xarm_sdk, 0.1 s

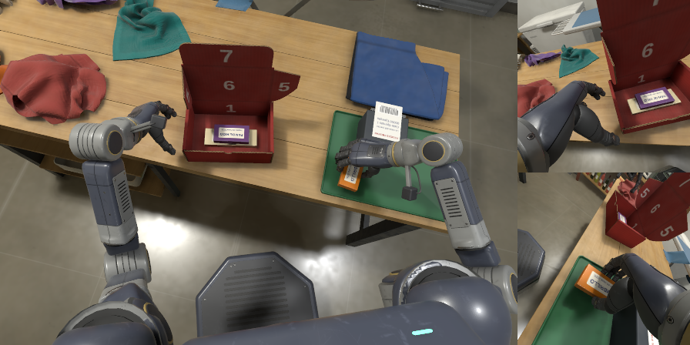R 393 -280 829, 0 0 -100, 44 90 0, 47, tips 16 16 124, 21 78 125, 4 78 125, -13 78 122, -28 76 109. L 519 189 905, -3 -37 -93, -100 -2 4, 88, tips 15 5 124, 24 -98 126, 6 -98 125, -10 -41 66, -22 -39 60. Base. Camera 154 43 1610, 32 -8 -95, -12 -99 5
right.set_servo_cartesian([393.4, -280.2, 829.4, -180.0, -0.1, 154.2])
right.set_gripper_position(418)
right.move_thumb(15.7, 15.8, 124.3)
right.move_index(21.1, 78.0, 125.4)
right.move_middle(4.2, 78.2, 125.3)
right.move_ring(-13.0, 77.9, 121.7)
right.move_little(-27.7, 75.8, 108.8)
left.set_servo_cartesian([519.0, 188.7, 905.0, 177.3, -21.5, -87.7])
left.set_gripper_position(778)
left.move_thumb(14.8, 4.7, 124.3)
left.move_index(23.9, -98.5, 125.6)
left.move_middle(6.3, -98.0, 125.1)
left.move_ring(-9.8, -40.5, 65.8)
left.move_little(-21.6, -39.2, 59.6)
base.move(0.0, 0.0, 0.0)

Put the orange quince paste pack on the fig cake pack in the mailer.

right.set_servo_cartesian([393.1, -280.0, 852.0, -180.0, -0.2, 154.2])
right.set_gripper_position(285)
right.move_thumb(15.7, 26.4, 123.3)
right.move_index(21.0, 70.6, 125.0)
right.move_middle(4.2, 74.1, 125.0)
right.move_ring(-12.0, 75.9, 121.7)
right.move_little(-27.7, 74.4, 108.8)
left.set_servo_cartesian([518.7, 188.7, 905.1, 177.3, -21.5, -87.6])
left.set_gripper_position(774)
left.move_thumb(14.9, 4.6, 124.4)
left.move_index(23.8, -98.6, 125.5)
left.move_middle(6.2, -98.2, 125.1)
left.move_little(-21.5, -39.3, 59.6)
base.move(0.0, 0.1, 0.0)
